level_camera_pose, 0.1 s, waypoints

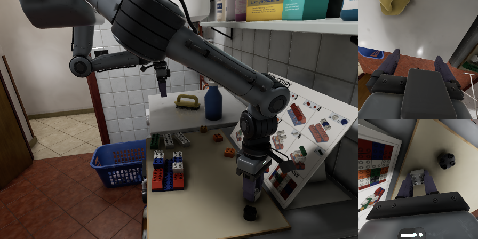R 171 444 488, 0 100 0, -72 0 -70, 30. L -110 337 1136, 0 100 0, 17 0 -98, 94. Base. Camera 474, -3 40 91, 100 7 0
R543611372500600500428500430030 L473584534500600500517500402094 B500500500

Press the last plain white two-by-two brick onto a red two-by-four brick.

R539605373500600500428500430000
